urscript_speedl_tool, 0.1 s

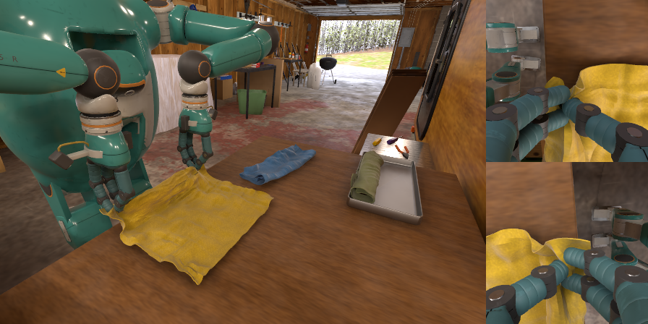R -231 283 418, -3 100 2, -84 -4 54, 0, tips 0 -6 145, 12 5 146, -12 1 145. L -111 284 610, -2 100 1, 85 2 -53, 0, tips 0 5 145, 12 -6 146, -12 -5 145. Base. Camera 1138, 1 41 91, 100 -3 0

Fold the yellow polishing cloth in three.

speedl(in_tool([-0.002, -0.053, -0.058, -0.08, 0.00, 0.00]), a=5) # right
rq_move(254) # right
set_thumb([0.000, 0.000, 0.000]) # right
set_index([0.000, 0.000, 0.000]) # right
set_middle([0.000, 0.000, 0.000]) # right
speedl(in_tool([0.001, 0.049, -0.062, 0.07, 0.00, 0.00]), a=5) # left
rq_move(255) # left
set_thumb([0.000, 0.000, 0.000]) # left
set_index([0.000, 0.000, 0.000]) # left
set_middle([0.000, 0.000, 0.000]) # left
set_base([0.000, 0.000, 0.00])
